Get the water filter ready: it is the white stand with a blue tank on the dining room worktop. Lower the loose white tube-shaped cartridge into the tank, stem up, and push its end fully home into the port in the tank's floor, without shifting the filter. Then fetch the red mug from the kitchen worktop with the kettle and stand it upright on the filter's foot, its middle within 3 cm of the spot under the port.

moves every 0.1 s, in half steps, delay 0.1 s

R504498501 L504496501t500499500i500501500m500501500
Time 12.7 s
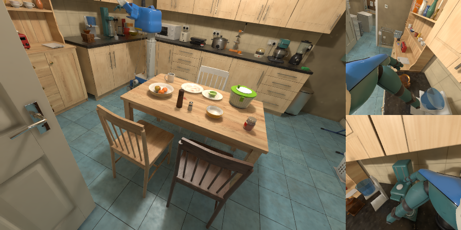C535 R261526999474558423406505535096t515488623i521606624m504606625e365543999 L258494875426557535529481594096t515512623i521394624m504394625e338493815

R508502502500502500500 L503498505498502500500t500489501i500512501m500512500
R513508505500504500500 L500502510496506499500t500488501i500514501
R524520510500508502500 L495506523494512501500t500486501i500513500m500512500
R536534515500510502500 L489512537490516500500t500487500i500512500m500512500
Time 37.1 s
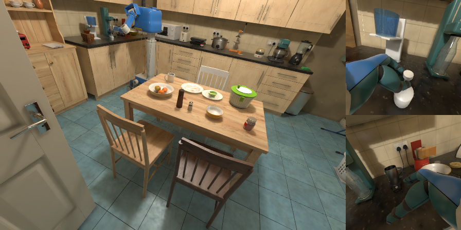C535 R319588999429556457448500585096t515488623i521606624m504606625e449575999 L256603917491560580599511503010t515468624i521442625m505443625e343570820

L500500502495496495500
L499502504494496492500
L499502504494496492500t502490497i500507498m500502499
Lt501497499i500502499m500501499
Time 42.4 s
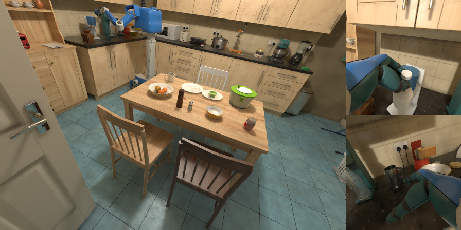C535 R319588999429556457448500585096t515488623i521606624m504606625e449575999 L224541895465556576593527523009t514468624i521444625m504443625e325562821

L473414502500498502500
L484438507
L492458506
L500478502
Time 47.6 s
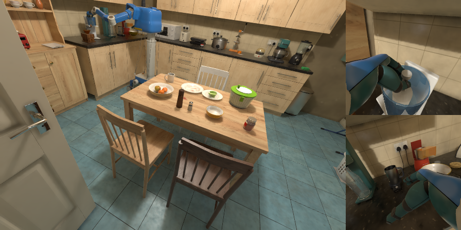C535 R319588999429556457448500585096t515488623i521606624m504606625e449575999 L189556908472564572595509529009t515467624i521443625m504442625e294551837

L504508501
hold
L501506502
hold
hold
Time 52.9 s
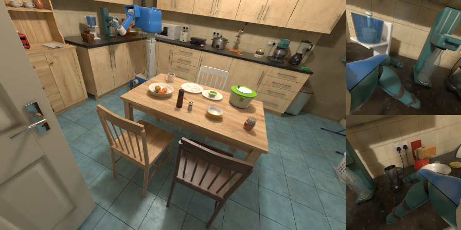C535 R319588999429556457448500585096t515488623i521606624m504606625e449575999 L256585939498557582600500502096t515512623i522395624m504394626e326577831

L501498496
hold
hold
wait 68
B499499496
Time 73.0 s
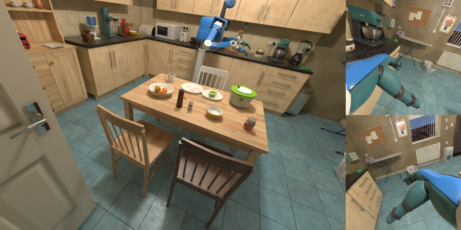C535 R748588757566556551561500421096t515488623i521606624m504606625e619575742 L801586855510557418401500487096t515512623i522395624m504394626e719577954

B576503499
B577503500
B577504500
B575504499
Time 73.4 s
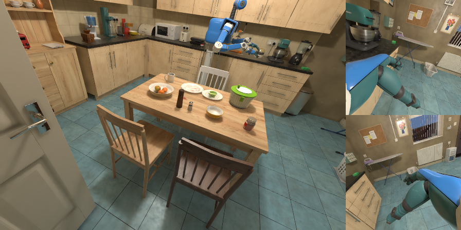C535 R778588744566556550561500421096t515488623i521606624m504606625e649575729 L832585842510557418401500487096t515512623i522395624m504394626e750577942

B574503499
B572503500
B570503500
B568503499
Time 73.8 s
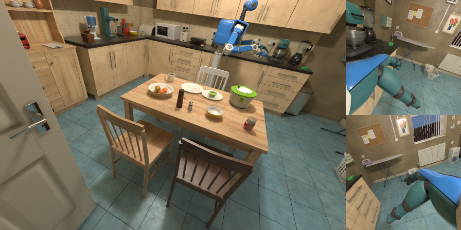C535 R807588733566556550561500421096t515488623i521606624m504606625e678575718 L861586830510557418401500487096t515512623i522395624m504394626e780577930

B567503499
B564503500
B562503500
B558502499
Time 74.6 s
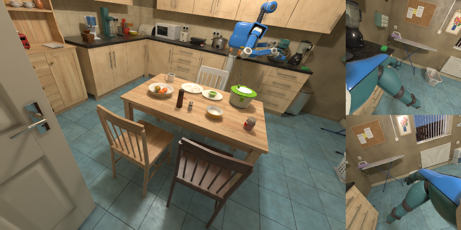C535 R855588712566556550560500420096t515488623i521606624m504606625e726575698 L910586810510557418401500488096t515512623i522395624m504394626e828577910

B540502500
B536502500
B532501500
B528501500
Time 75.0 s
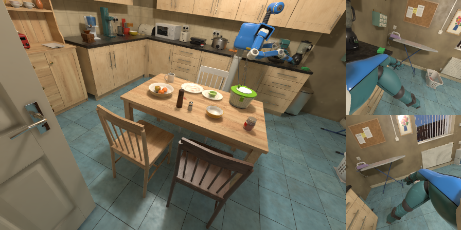C535 R872588705566556550560500420096t515488623i521606624m504606625e742575691 L926586803510557418401500488096t515512623i522395624m504394626e844577903

B524501499
B519501499
B514501500
B510501500
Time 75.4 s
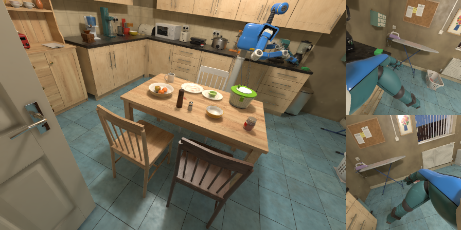C535 R881588701566556550560500420096t515488623i521606624m504606625e752575687 L935586799510557418401500488096t515512623i522395624m504394626e854577899

B505500500
B503500500
B503500498
B506500496
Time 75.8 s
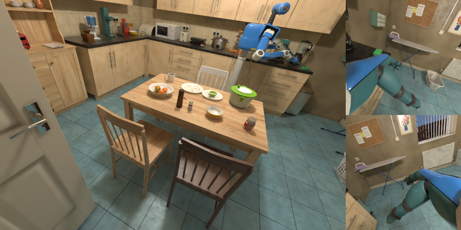C535 R884588701566556550560500420096t515488623i521606624m504606625e755575686 L938586798510557418401500488096t515512623i522395624m504394626e857577898

B510500493
B514500491
B518500489
B522499487
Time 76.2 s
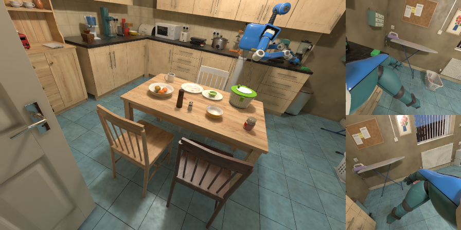C535 R885588697567556549559500419096t515488623i521606624m504606625e756575685 L941585794508557418401500490096t515512623i522395624m504394626e862577895

B525499484
B529499482
B532500480
B536499478
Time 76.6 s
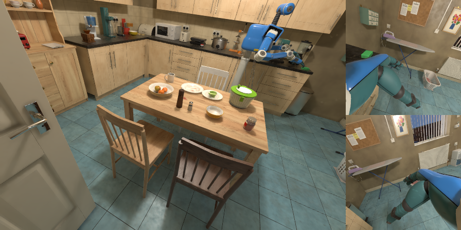C535 R890588689569556546555500417096t515488623i521606624m504606625e761575682 L950585782505557418400500494096t515512623i522395624m504394626e876577887

B539499476
B542499474
B545499471
B548498470
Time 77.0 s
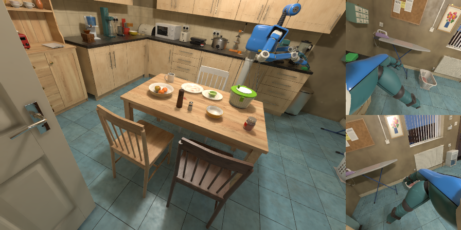C535 R897588675572556541549500413096t515488623i521606624m504606625e767575678 L963585764499557418400500501096t515512623i522395624m504394626e897577874

B551498468
B554498466
B557498464
B560498463
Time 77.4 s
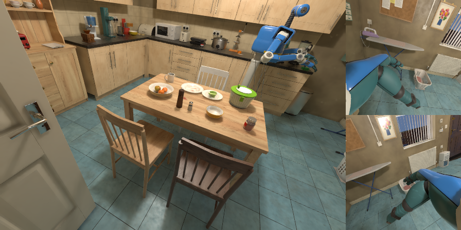C535 R904588656576556534541500409096t515488623i521606624m504606625e775575671 L979585739491557418401500511096t515512623i522395624m504394626e922577854

B561498462
B564498460
B565498459
B568497458
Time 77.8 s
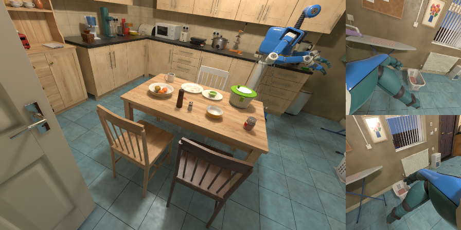C535 R910588633579556525530500405096t515488623i521606624m504606625e784575662 L994586706482557420402500522096t515512623i522395624m504394626e951577827

B570497456
B571497455
B573497454
B574496454
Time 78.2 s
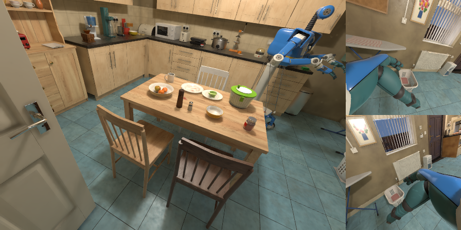C535 R914588605581556515518500402096t515488623i521606624m504606625e792575651 L999586667472557423406500534096t515512623i522395624m504394626e979577793

B575496453
B576496452
B577497452
B578497452
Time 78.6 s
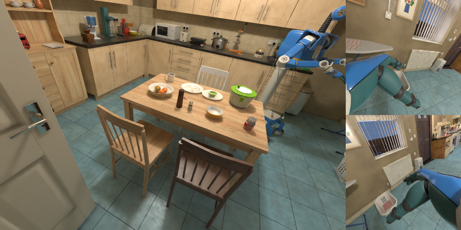C535 R914588575583556503504500400096t515488623i521606624m504606625e800575637 L999585624461557427412500547096t515512623i522395624m504394626e999577752

B579496451
B579496450
B579496450
B579496450
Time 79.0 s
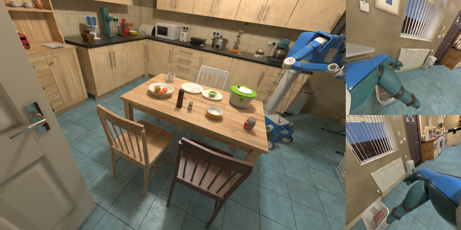C535 R910588544582556491489500401096t515488623i521606624m504606625e806575622 L999586578451557434419500559096t515512623i522395624m504394626e999577706

B578496451
B577497452
B578497452
B577496452
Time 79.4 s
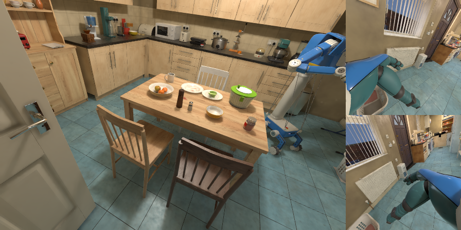C535 R901588514580556479475500403096t515488623i521606624m504606625e809575606 L999586532442557442429500570096t515512623i522395624m504394626e999577658

B575496453
B574497453
B573497454
B572497455
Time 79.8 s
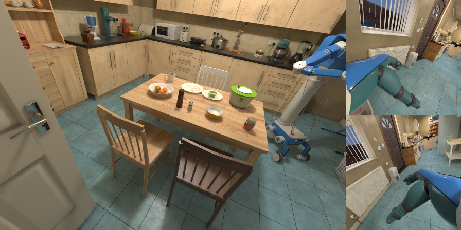C535 R888588486577556468462500408096t515488623i521606624m504606625e810575591 L999586489434557450439499580096t515512623i522395624m504394626e999577609

B570497456
B568497457
B566497459
B564497460
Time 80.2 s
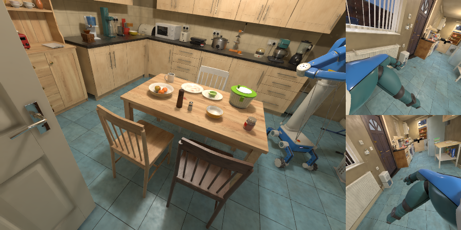C535 R873588463572556459450500413096t515488623i521606624m504606625e810575576 L984586450428557459450500587096t515512623i522395624m504394626e999577564

B562498461
B559498463
B557498464
B555498466
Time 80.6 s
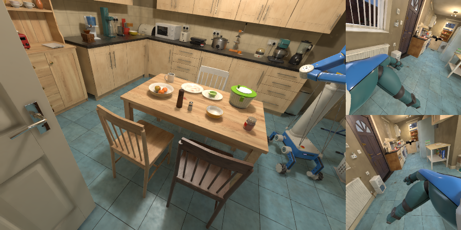C535 R857588443567556451440500420096t515488623i521606624m504606625e807575563 L966586418424557468461500592096t515512623i522395624m504394626e999577524

B551498468
B548498470
B545499472
B542499473
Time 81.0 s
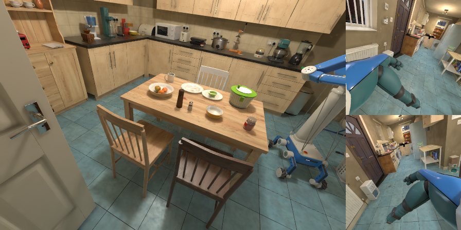C535 R842588429561556444433500426096t515488623i521606624m504606625e804575553 L948586393422557475470499595096t515512623i522395624m504394626e999577492

B540499475
B536499477
B533500480
B529499482
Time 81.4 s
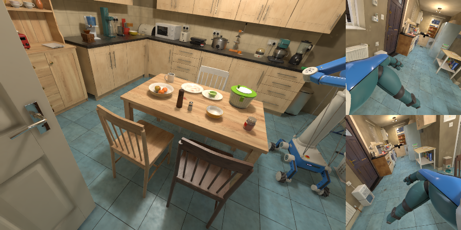C535 R830588419557556440427500431096t515488623i521606624m504606625e801575545 L933586375420557481477500597096t515512623i522395624m504394626e999577467

B526499484
B522500486
B519500488
B515500490
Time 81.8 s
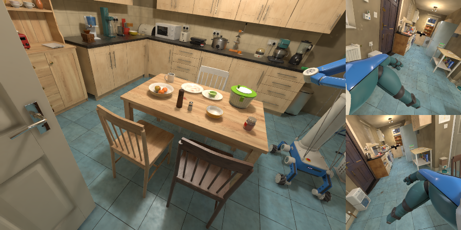C535 R821588412554556437424500435096t515488623i521606624m504606625e799575540 L922586364419557485482500598096t515512623i522395624m504394626e999577452

B511500493
B508500495
hold
B502500499
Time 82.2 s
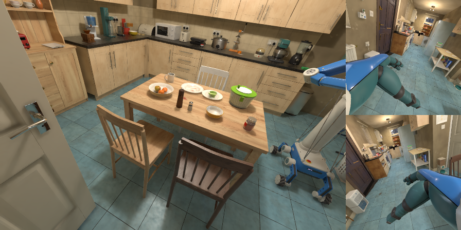C535 R817588410553556436423500437096t515488623i521606624m504606625e798575538 L917586359419557487484500599096t515512623i522395624m504394626e999577444

B503500500
B506500500
B510500500
B514500500
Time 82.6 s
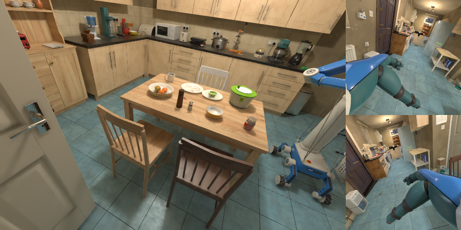C535 R816587409552556436423500437096t515488623i521606624m504606625e797575537 L916585358419557487484500599096t515512623i522395624m504394626e999577443

B518500501
B521500500
B524500500
B527500500
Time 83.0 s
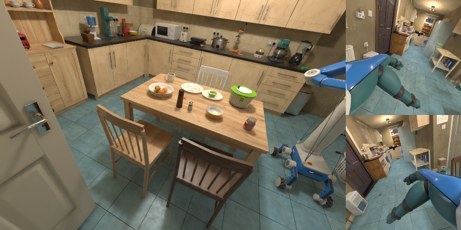C535 R814588402553556436423500437096t515488623i521606624m504606625e794575530 L913585351419557487484500599096t515512623i522395624m504394626e999577436

B531500500
B535500500
B538501500
B541501500
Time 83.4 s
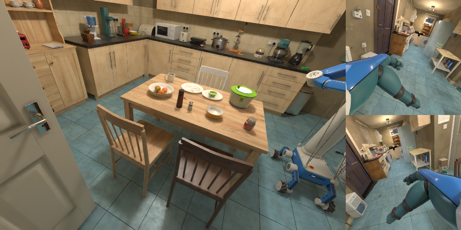C535 R809588390553556436423500437096t515488623i521606624m504606625e789575518 L908585340419557487484500599096t515512623i522395624m504394626e999577424

B543500500
B546500500
B550500500
B552500500
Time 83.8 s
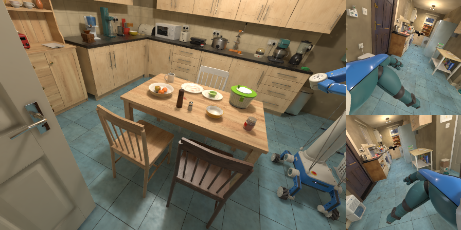C535 R802588373553556436423500437096t515488623i521606624m504606625e782575501 L901585323419557487484500599096t515512623i522395624m504394626e998577407

B554500501
B557501501
B560501500
B563500500
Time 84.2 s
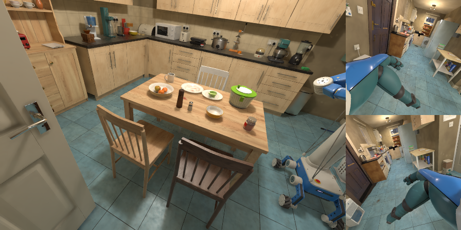C535 R793588352553556436423500437096t515488623i521606624m504606625e774575480 L893585302419557487484500599096t515512623i522395624m504394626e989577386

B564500500
B566500500
B567501500
B570500500
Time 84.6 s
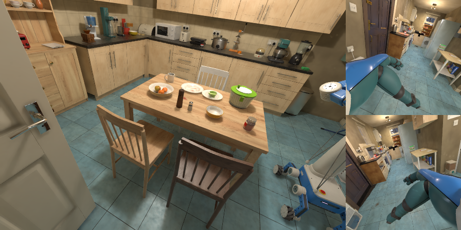C535 R783588327553556436423500437096t515488623i521606624m504606625e763575455 L882586276419557487484500599096t515512623i522395624m504394626e979577361

B571500500
B573500500
B573501500
B575501500
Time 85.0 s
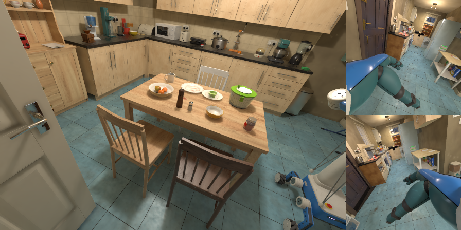C535 R771588299553556436423500437096t515488623i521606624m504606625e752575427 L871585249419557487484500599096t515512623i522395624m504394626e967577334

B576500500
B577500500
B578500501
B579501501
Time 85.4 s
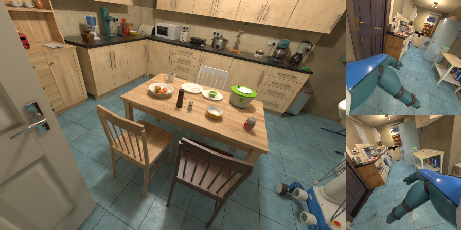C535 R759588269553556436423500437096t515488623i521606624m504606625e739575397 L858586219419557487484500599096t515512623i522395624m504394626e955577304

B579501500
B579501500
B578500500
B579500500
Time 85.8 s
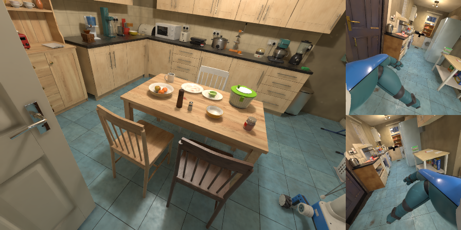C535 R746588238553556436423500436096t515488623i521606624m504606625e727575366 L846586188419557487484500599096t515512623i522395624m504394626e942577273

B578500500
B577500500
B577500500
B576501500
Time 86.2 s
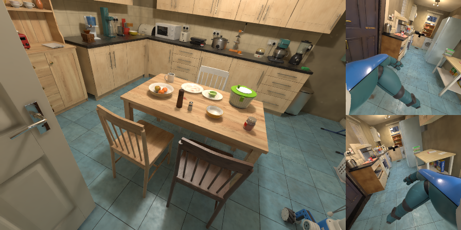C535 R733588207553556436423500436096t515488623i521606624m504606625e714575335 L833585157419557487484500599096t515512623i522395624m504394626e929577242

B577501500
B575501500
B574500500
B572500500
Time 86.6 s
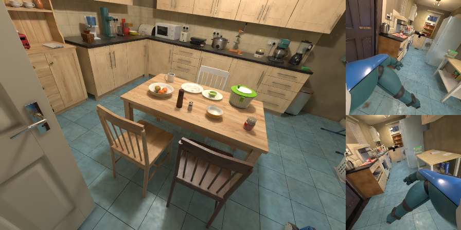C535 R721588178553556436423500436096t515488623i521606624m504606625e702575306 L821585127419557487484500599096t515512623i522395624m504394626e917577212

B571500501
B568501501
B567501500
B566500500
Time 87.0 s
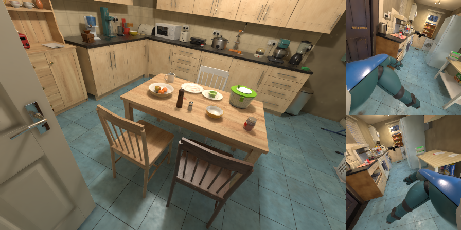C535 R710588150553556436423500436096t515488623i521606624m504606625e690575278 L809586099419557487484500599096t515512623i522395624m504394626e906577185

B563500500
B561500500
B558500500
B557500500
